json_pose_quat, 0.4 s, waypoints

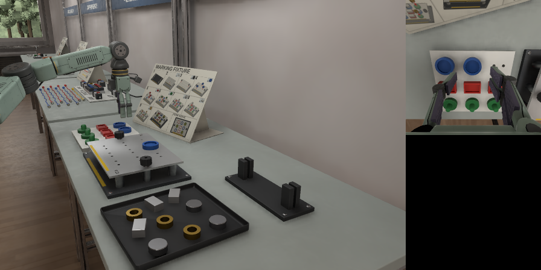R 774 248 963, 0 -1 -100, -17 -99 1, 68. Base. Camera 179 -1015 1305, 59 74 -31, 78 -63 0
{"arm": {"position": [0.774, 0.248, 0.963], "rotation": [0.003, 0.996, -0.086, -0.002], "gripper": 0.068}, "base": [0.000, 0.000, 0.000]}

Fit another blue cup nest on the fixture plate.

{"arm": {"position": [0.776, 0.250, 0.897], "rotation": [-0.001, 0.996, -0.086, 0.000]}}
